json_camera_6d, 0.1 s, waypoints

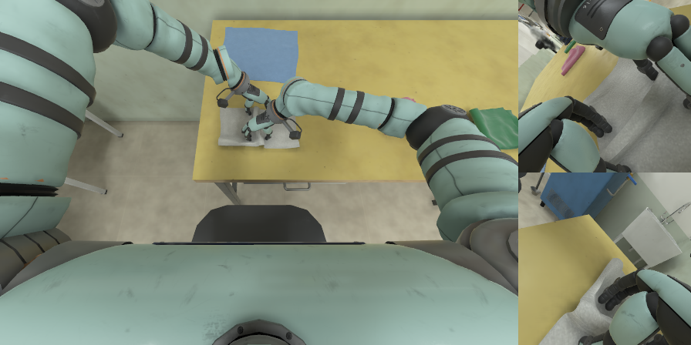R -5 -117 581, -1 32 95, -100 -1 -1, 44, tips 12 9 104, 18 66 105, 3 66 105. L -1 -210 612, 2 32 95, -100 0 2, 45, tips 12 -8 104, 17 -62 105, 4 -67 105. Base. Head 0 63. Camera 1325, 0 -32 -95
{"right": {"position": [-0.005, -0.117, 0.581], "rotation": [-0.007, 0.948, -0.317, -1.000, -0.011, -0.011], "gripper": 0.044, "thumb": [0.012, 0.009, 0.104], "index": [0.018, 0.066, 0.105], "middle": [0.003, 0.066, 0.105]}, "left": {"position": [-0.001, -0.210, 0.612], "rotation": [-0.010, 0.949, -0.316, -1.000, -0.003, 0.021], "gripper": 0.045, "thumb": [0.012, -0.008, 0.104], "index": [0.017, -0.062, 0.105], "middle": [0.004, -0.067, 0.105]}, "base": [0.000, 0.000, 0.000], "head": [-0.001, 1.100]}

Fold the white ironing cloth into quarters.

{"right": {"position": [-0.004, -0.116, 0.584], "rotation": [-0.016, 0.948, -0.319, -1.000, -0.019, -0.005], "gripper": 0.017, "thumb": [0.013, 0.018, 0.105], "index": [0.018, 0.056, 0.105], "middle": [0.003, 0.057, 0.105]}, "left": {"position": [-0.001, -0.210, 0.614], "rotation": [-0.011, 0.948, -0.319, -1.000, -0.003, 0.023], "gripper": 0.027, "thumb": [0.012, -0.016, 0.105], "index": [0.017, -0.052, 0.105], "middle": [0.004, -0.058, 0.105]}, "base": [0.000, 0.001, 0.000], "head": [-0.002, 1.099]}
